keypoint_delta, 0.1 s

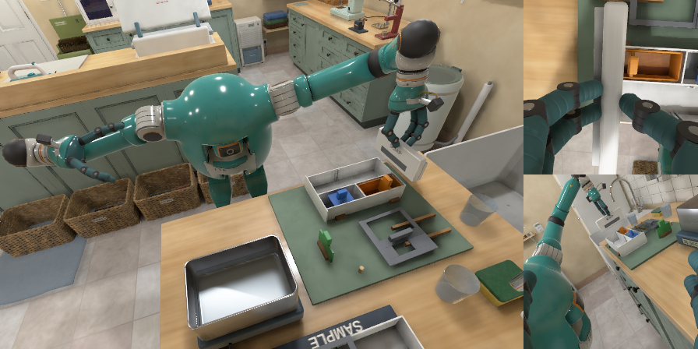R -417 360 495, 100 7 0, -3 41 -91, 126, tips 0 -75 146, 12 74 147, -12 74 147. L 322 415 518, 9 98 -16, -96 4 -28, 13, tips 0 16 145, 12 -15 146, -12 -14 146. Base. Camera 598, -7 69 72, 100 10 0

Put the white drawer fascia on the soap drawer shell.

R500500500 L450500488513499504488501496t500489496i500507497m500509496 B500500500
